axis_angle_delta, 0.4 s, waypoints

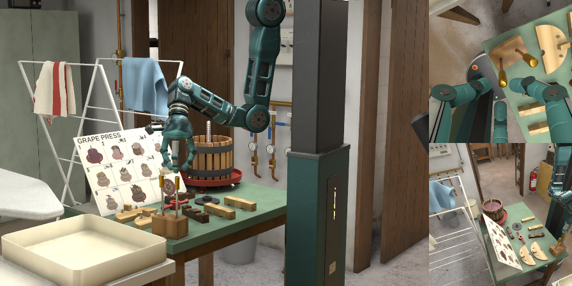R 219 289 225, 3 0 -100, 50 -86 2, 29, tips 0 -23 153, 20 11 152, -20 12 152. Base. Camera -900 1703 621, 56 -81 -18, -82 -57 0

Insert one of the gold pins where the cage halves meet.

position: 0.1 -0.3 -1.5; rotation: 0.99 0.17 0.01 1.4; gripper: 2.2; thumb: 0.0 0.6 0.0; index: -0.5 -0.3 0.0; middle: 0.5 -0.3 0.0
base: 0.0 0.0 0.0
